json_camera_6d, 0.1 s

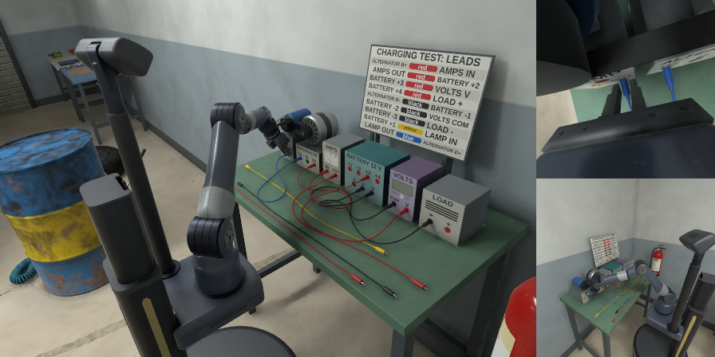R 82 -114 1584, 49 59 64, 57 34 -75, 19. Base. Camera 723, -10 -87 -48
{"arm": {"position": [0.082, -0.114, 1.584], "rotation": [0.660, -0.732, 0.169, 0.566, 0.336, -0.753], "gripper": 0.019}, "base": [0.000, 0.000, 0.000]}

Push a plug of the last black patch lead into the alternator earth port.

{"arm": {"position": [0.079, -0.119, 1.579], "rotation": [0.659, -0.733, 0.168, 0.566, 0.336, -0.753], "gripper": 0.019}, "base": [0.000, 0.000, 0.000]}
